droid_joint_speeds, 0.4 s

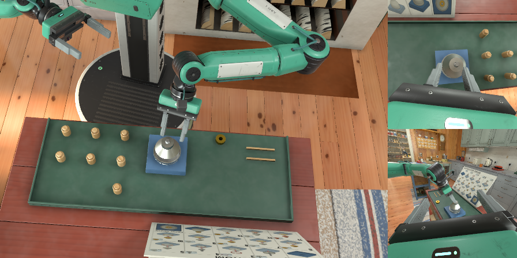R joints 78 45 -75 144 26 -32 -132, 408 38 317, 35 93 -7, 91 -32 25, 110. L joints 63 68 -62 133 -121 82 59, 520 292 135, 52 -4 -86, -5 -100 2, 46. Torso joints 564. Base. Camera 1094 403 1233, -48 -5 -88, -22 97 7

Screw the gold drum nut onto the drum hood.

[0.00, 0.00, 0.00, 0.00, 0.00, 0.00, 0.00, 0.00, -0.07, 0.27, 0.06, -0.07, 0.45, 0.13, 0.14, 0.58, 0.000, 0.000, 0.000, 0.000]
